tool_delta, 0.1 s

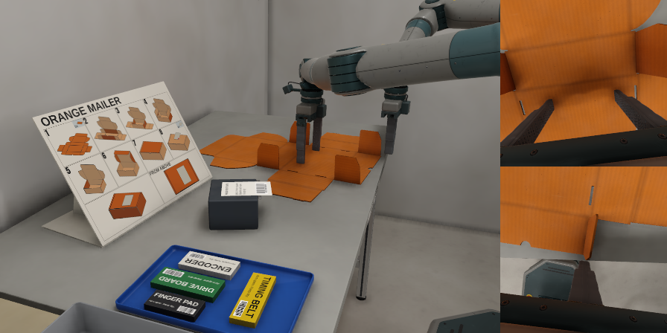R 432 486 1352, 0 100 0, 46 0 89, 0. L 180 496 1356, -1 100 -2, 46 2 89, 125. Base. Camera 1292, 0 37 93, 100 1 0

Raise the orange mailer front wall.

R502502501500500500501 L499499520508500499502 B500500500
